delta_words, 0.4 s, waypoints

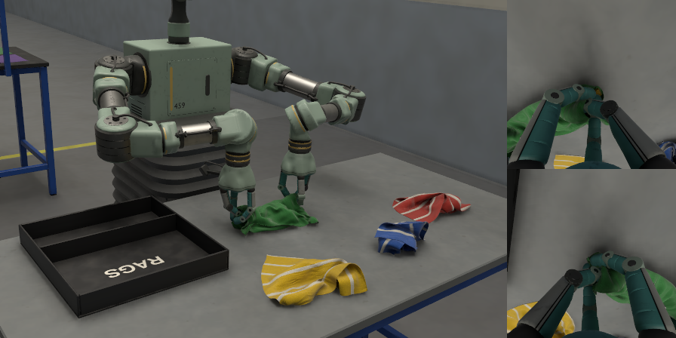R -20 626 1351, 0 100 0, 81 0 59, 9, tips 0 22 132, 10 1 140, -6 -1 140. L 139 627 1472, 0 100 0, 80 -1 59, 7, tips 0 -22 131, 5 1 138, -5 4 136. Base. Camera 655, 1 34 94, 100 -4 0

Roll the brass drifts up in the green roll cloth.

R up 2 near 1 tipaway 0 open 3t500499501i484496491m518494487 L up 1 open 3t500503502i485504491m512500495 B500500500
